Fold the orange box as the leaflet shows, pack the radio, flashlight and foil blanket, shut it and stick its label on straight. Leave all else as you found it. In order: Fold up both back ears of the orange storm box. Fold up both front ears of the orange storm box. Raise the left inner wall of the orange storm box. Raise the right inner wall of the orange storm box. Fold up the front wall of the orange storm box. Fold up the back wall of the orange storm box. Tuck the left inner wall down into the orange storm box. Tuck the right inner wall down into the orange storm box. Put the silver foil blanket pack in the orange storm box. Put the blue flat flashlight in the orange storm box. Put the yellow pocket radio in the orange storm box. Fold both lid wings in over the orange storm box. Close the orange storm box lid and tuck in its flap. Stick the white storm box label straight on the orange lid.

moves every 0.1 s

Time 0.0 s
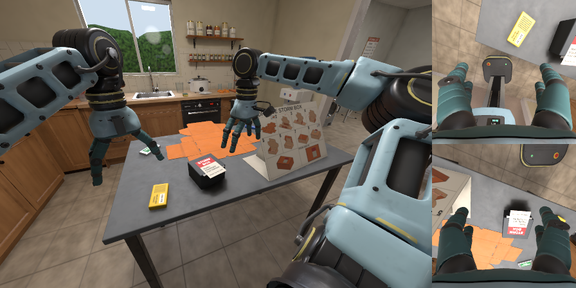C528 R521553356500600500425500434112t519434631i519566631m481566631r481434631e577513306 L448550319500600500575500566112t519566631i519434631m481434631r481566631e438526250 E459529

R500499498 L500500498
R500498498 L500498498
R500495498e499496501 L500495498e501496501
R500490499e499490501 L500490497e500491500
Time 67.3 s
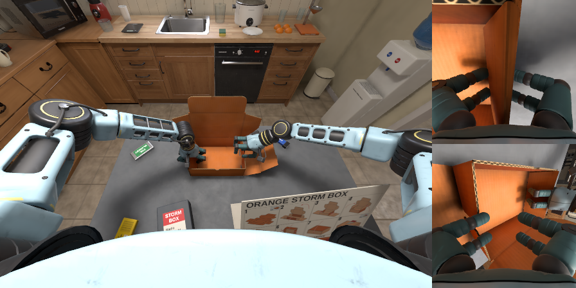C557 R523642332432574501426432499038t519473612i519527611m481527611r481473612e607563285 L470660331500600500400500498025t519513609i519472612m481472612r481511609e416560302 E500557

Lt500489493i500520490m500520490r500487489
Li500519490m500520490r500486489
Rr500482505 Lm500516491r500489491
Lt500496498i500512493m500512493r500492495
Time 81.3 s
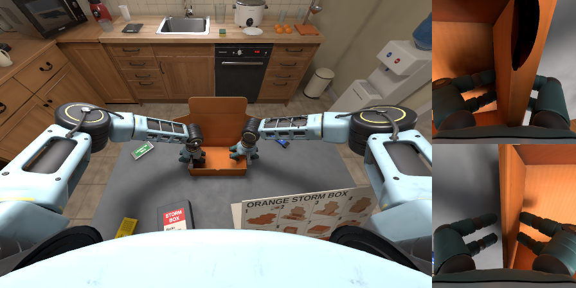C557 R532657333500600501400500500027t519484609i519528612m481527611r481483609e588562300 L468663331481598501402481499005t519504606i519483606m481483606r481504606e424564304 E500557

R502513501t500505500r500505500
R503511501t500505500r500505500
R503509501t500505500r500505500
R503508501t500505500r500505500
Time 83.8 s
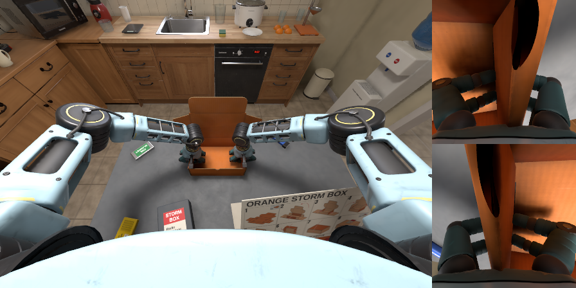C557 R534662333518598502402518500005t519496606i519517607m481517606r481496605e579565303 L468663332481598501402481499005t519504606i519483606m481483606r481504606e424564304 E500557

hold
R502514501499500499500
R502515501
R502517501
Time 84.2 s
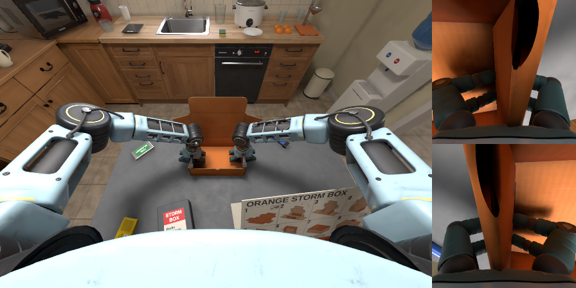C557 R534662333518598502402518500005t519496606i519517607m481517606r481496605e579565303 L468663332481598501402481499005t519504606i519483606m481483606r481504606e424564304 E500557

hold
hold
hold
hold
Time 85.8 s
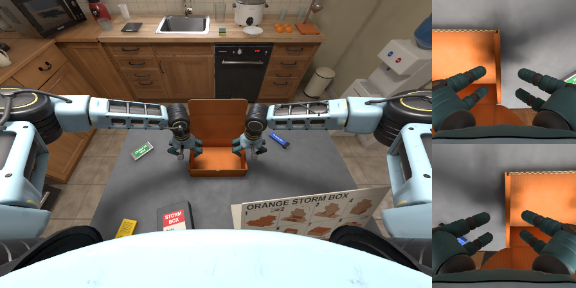C557 R533636328502600501400502500042t519473611i519531615m481532616r481474611e594550296 L468636327498600501400498499043t519527611i519468616m481468616r481527611e407550297 E500557

L500490497
Rt500499500r500499501 Li500503497
hold
R500500499
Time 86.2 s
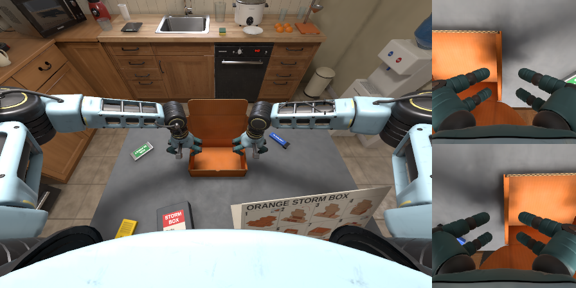C557 R533635327500600500400500500039t519473611i519528612m481528612r481473612e596550294 L468634327500600500400500499039t519527612i519473612m481472612r481527612e405549295 E500557

hold
hold
R500500497 L500501498
L499502498
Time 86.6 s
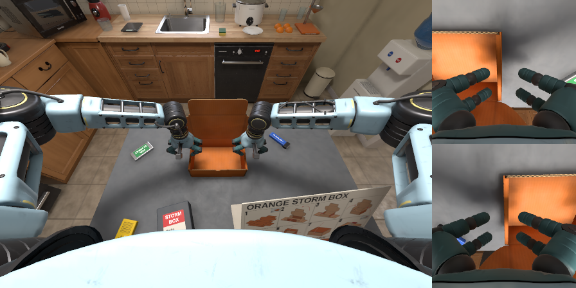C557 R533634327500600500400500500039t519473611i519528612m481527612r481473612e596550295 L468634327500600500400500499039t519527612i519473612m481472612r481527612e405549296 E500557

hold
R501500498
L500500498
hold
R500500499
Lt500501501i500499501m500499501r500501501
Lt500507508i500493508m500493508r500507508
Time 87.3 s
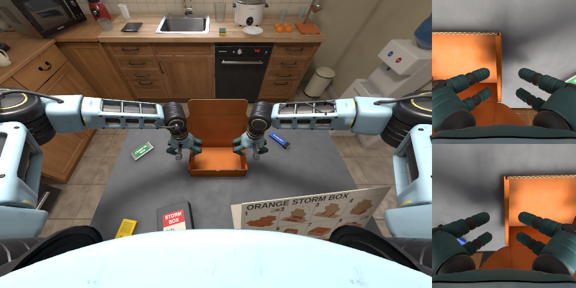C557 R533635327500600500400500500039t519473611i519528612m481527612r481473612e596550294 L468635326500600500400500499039t519528612i519473612m481472612r481527612e404549295 E500557

Lt500519516i500480517m500480516r500520517
Lt500531517i500468518m500469517r500532518
Lt500530511i500472513m500472513r500528513
hold
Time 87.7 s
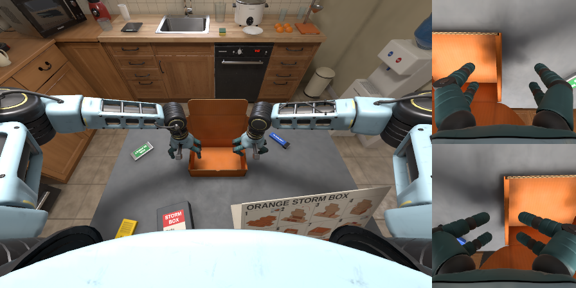C557 R533635327500600500400500500039t519473611i519528612m481527612r481473612e596550294 L468635326500600500400500499096t519557631i519445631m481446630r481555631e404549295 E500557

Lt500509501i500489501m500488501r500511501
Lt500503500
hold
Rt500499501i500500501m500501501r500499501
Rt500493508i500507508m500507508r500493508
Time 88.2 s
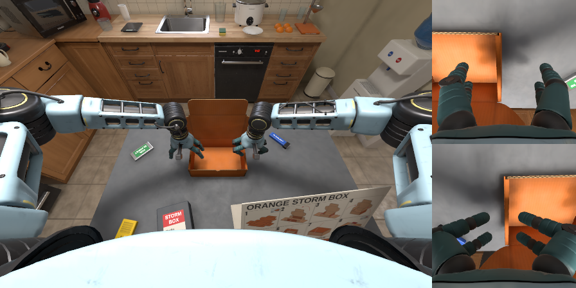C557 R533635327500600500400500500039t519473612i519528612m481527612r481473612e596550294 L468635326500600500400500499112t518566631i519434631m481434631r481566631e404549295 E500557

Rt500480517i500520517m500520517r500480517
Rt500469518i500532518m500532518r500468518
Rt500470512i500528513m500528513r500472513
hold
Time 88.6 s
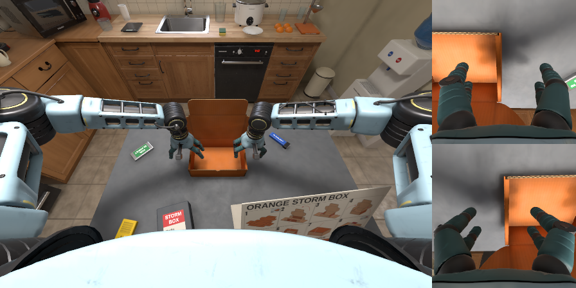C557 R533635327500600500400500500096t519443631i519555631m481555631r481445631e596550294 L468635326500600500400500499112t518566631i519434631m481433631r481566631e404549295 E500557

Rt500491500i500511500m500511500r500489500
hold
hold
R525498499500493500500t500508500i500492500m500492500r500508500 L476498499500508500500t500492500i500508500m500509500r500492500e484495491
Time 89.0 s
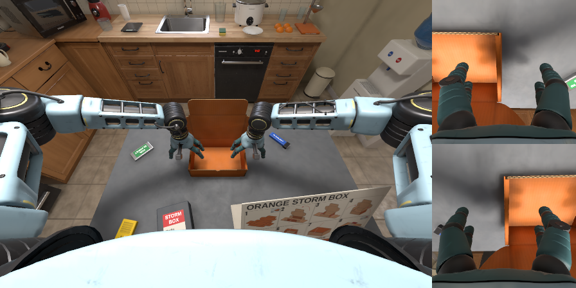C557 R533635327500600500400500500112t519434631i519565631m481565631r481435631e596550294 L468635326500600500400500499112t518566631i519434631m481433631r481566631e404549295 E500557

R550497499500486500500t500512500i500488500m500488500r500512500e516498488 L452497499500516500500t500488500i500512500m500512500r500488500e469493478
R569496498500480500500m500488500r500512500e543494463 L434496498500521500500t500489500m500512500e459493467
R574495498500479500500t500510499i500490499m500489499r500511499e544497458 L430496498500523500500t500496500e459495463
R574496505501478500500t500510500i500489500m500489500r500511500e536501460 L429498502500523500500t500497501i500504501m500505501r500496501
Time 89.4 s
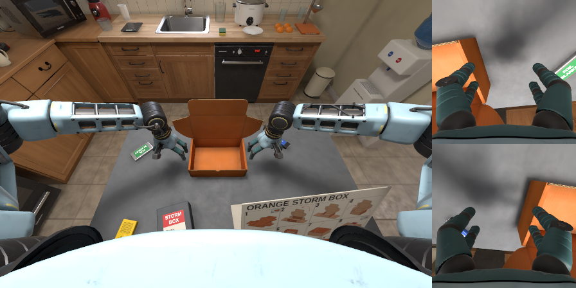C557 R549634327499600500401499484092t519446632i519554631m481554631r481446631e609548284 L452634326500600500401500516094t519555631i519445632m481445631r481555632e392547286 E500557

R570499516500478499500t500511500i500489500m500488500r500511500e524501472 L429499508500523500500t500497500i500503500m500503500r500497500
R558504535500478499500t500501500i500497500m500497500r500503500e505501493 L431503518500523500500t500498500m500503500
R546508551500479499500t500505500i500492500m500492500r500508500e489503515 L433508527500523501500t500495500i500508501m500508501r500492501
R535510563500479499500t500500499i500499500m500499500r500501500 L436512533500523501500t500499499i500501499m500500499r500499499
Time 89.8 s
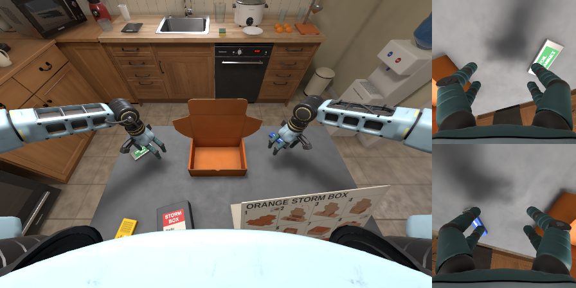C557 R572634337499600500410499457074t519454631i519545631m481544631r481456631e613548280 L426634332501600500411501545086t519552632i519449632m481450632r481551632e384547277 E500557

R531513567501479499500t500505500i500494500m500494500r500506500 L438515534501523501500t500498500i500502500m500503500r500498500
R528525559501480499500i500498500m500499500r500501500 L444526530501521501500t500501499i500497499m500498499r500503499
R526535546502483499500t500503500i500495500m500495500r500505500 L453535522501518501500i500498499m500498499r500502499
R518531527502489499500t500500499i500500499m500499500r500501500 L470530513501512501500
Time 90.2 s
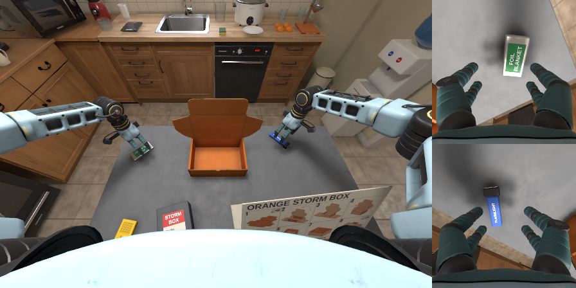C557 R583641356499600499422499437065t519459631i519540631m481540631r481460631e603554289 L407642341501600499425502566085t519551631i519450632m481451631r481550631e385551277 E500557

Rt500501500m500501500r500499500 Lm500498500
R503506503501498500500i500501500r500498500 L496506501m500499500
Ri500501500
R500500499
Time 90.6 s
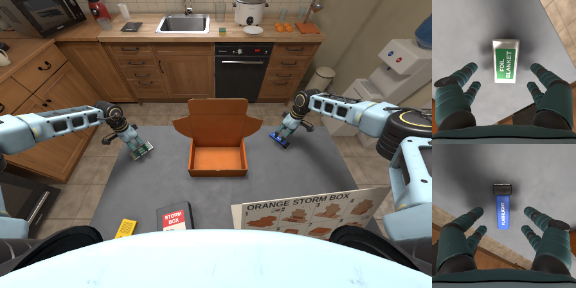C557 R585646360500600500425500434065t519459631i519540631m481540631r481460631e599558292 L403646343501600500428501570086t519551631i519449631m481449631r481551631e386553279 E500557

hold
hold
hold
R500499499
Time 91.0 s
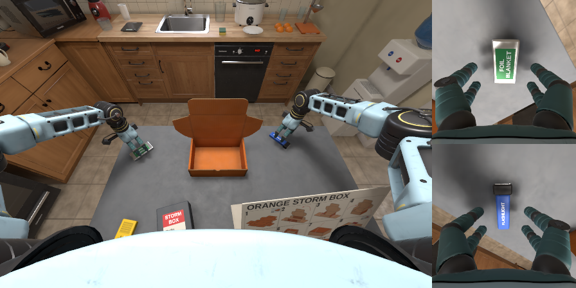C557 R585646360500600500425500434065t519460631i519540631m481540631r481460631e599558292 L404647343500600500428500570086t519551631i519449631m481449631r481551631e386553279 E500557

R500499500 L501498500
hold
L501498500
hold
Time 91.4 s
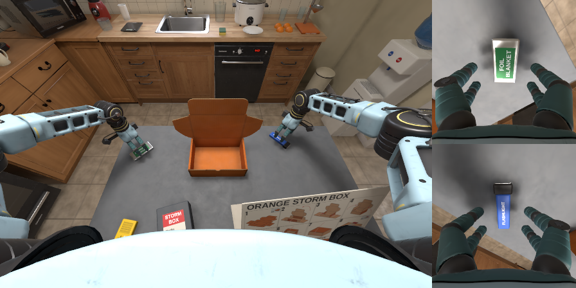C557 R585646361500600500425500434065t519460631i519540631m481540631r481460631e599558292 L404646344500600500428500570086t519551631i519449631m481449631r481551631e386553279 E500557

hold
hold
R502512501t500505500i500495500m500495500r500505500 L499513498500501500500t500494500i500506500m500505500r500494500
R503525503500499500500 L498526497
R503533503t500505500i500495500 L498533498t500494500m500505500
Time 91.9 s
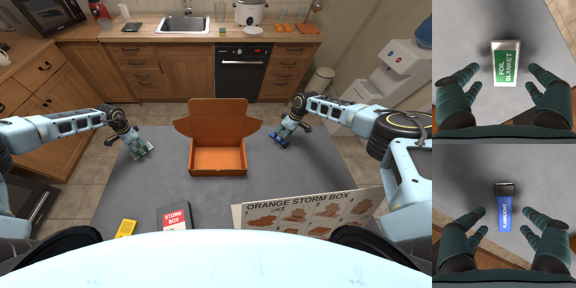C557 R586649362500600500425500433059t519463631i519538631m481538631r481462631e596561293 L403650344500600500429500570079t519547631i519452631m481452631r481548631e387555280 E500557

R501531502t500504500i500495500m500495500r500505500 L499531499t500498500i500502500m500502500r500498500
R501523500t500504500i500494500m500494500r500505500 L499523499t500494500i500507500m500507500r500493500
R501515498t500502500i500498500m500497500r500503500 L500515498t500499500i500502500m500503500r500498500
R501508497t500504499i500495499m500495499r500506499
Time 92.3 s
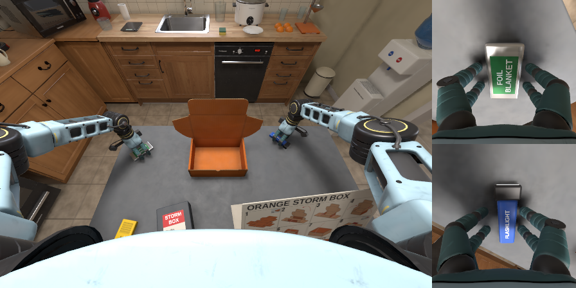C557 R586658362500600500426499433049t519467631i519533631m481533631r481467631e592567294 L403659343501600500429501570069t519542631i519457631m481457631r481543631e390559281 E500557

Rt500499500i500501500m500501500r500500499 L501503498
Rt500499500i500501500m500501500r500499500
Rt500505500i500496500m500495500r500505500 L500500499t500494500i500505500m500505500r500495500
Rt500505500i500495500m500495500r500504500
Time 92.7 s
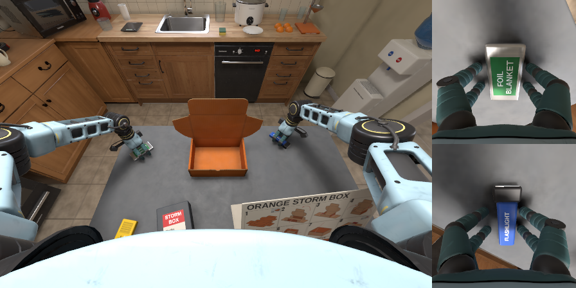C557 R586660362500600500426500433045t519470631i519531631m481530631r481470631e591567294 L403660343500600500429501570067t519541631i519458631m481458631r481542631e390560282 E500557

Rt500505500r500505500 Li500505500m500505500r500495500
Rt500505500i500495500m500495500r500505500 Lt500495500i500505500m500505500r500495500
Rt500505500i500496500m500495500 Lt500495500i500505500m500505500r500495500
R500499499t500505500i500496500m500495500r500505500 Lt500495500i500505500m500505500r500495500
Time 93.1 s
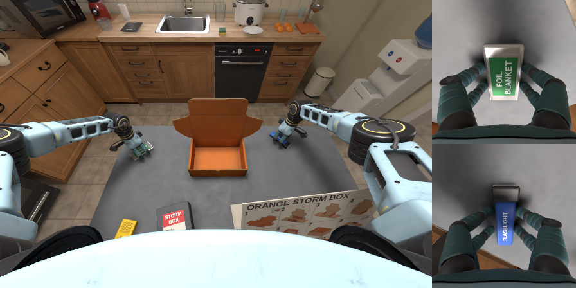C557 R586660362500600500426500433034t519476631i519526631m481525631r481475631e591567294 L403660343500600500429500570056t519535631i519463631m481464631r481536631e390560282 E500557

Rt500505500i500496500m500495500r500505500 Lt500500501i500501500m500505500r500495500
Rt500505500i500496500m500495500 Lt500499500i500502500m500502500r500498500
Rt500501500i500500501m500499500r500501500 Lt500495499i500508499m500507499r500493499
Rt500503499i500495499m500494499r500505499 Lt500491498i500513498m500512498r500488498
Rt500506498i500489497m500489497r500510497 Lt500490499i500515498m500515498r500486498
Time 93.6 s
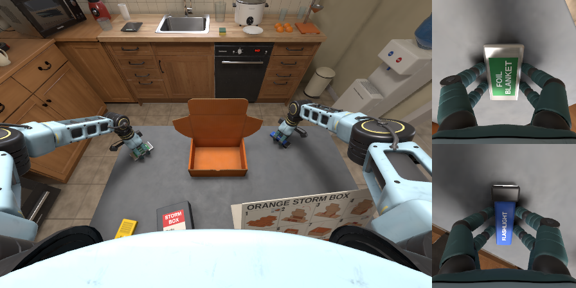C557 R586659362500600500426500433028t519479631i519523631m481522631r481478631e591568294 L403660343500600500429500570053t519534631i519464631m481465631r481535631e390560282 E500557

Rt500508497i500486495m500486495r500514495 Lt500491499m500514498
Ri500487496r500513496
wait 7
R500498497
hold
hold
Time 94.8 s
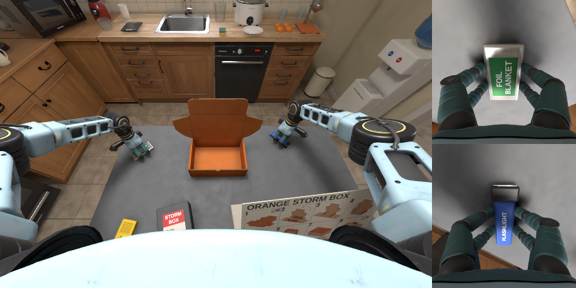C557 R586659362500600500426500433027t519479631i519523631m481522631r481478631e591567294 L403660343500600500429501570053t519534631i519464631m481465631r481534631e390560282 E500557

hold
hold
R497476493e514480497 L505477496
R494456486500501500500e528463490 L512456493
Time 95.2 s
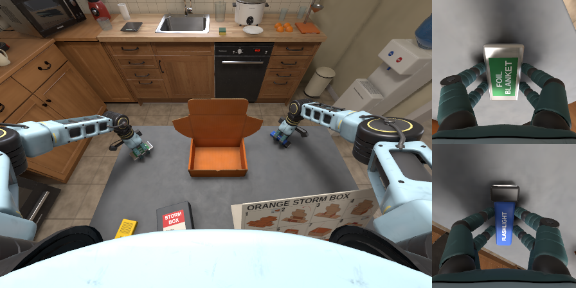C557 R586656361500600500426500433027t519479631i519523631m481522631r481478631e593566293 L404657343500600500429500570053t519534631i519464631m481465631r481534631e390559281 E500557

R487448469500505500500e541457479 L527448484500495500500
R480455452500511500500e542463472 L542453475500489500500
R474463441500515500500e539472468 L553461469500484500500
R471468438500518500500e533478468 L558466468499481500500e497483498
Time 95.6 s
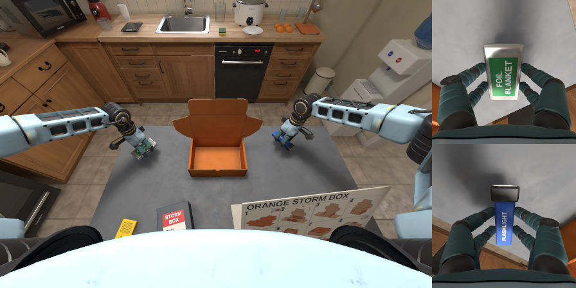C557 R580643349501600501420501440027t519479631i519523631m481522631r481478631e607552286 L415643337500600501422500563053t519534631i519464631m481465631r481534631e384551276 E500557

R468470438499519501500e526484470 L560470470499479500500e504485504
R464473442499520501500e519487476 L562473473499478500500
R452479457499520501500e504492494 L566480481499478499500
R440486474499520501500e487495517 L569487490500479499500
